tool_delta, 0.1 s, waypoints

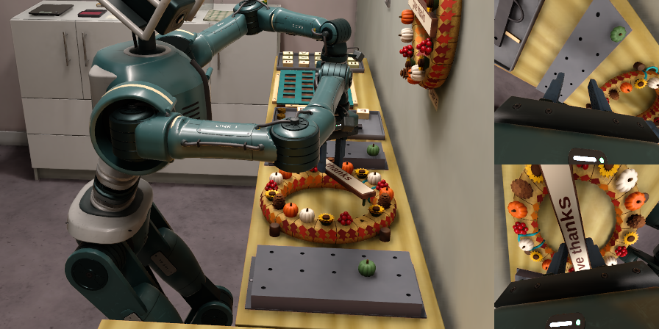R 191 650 1379, 0 100 0, -88 0 -47, 36. L 224 621 1667, 0 100 0, 35 0 -94, 46. Base. Camera 769, 0 43 90, 100 0 0

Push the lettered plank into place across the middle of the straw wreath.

R500500535500500500464 L500501501500501499500 B499500500
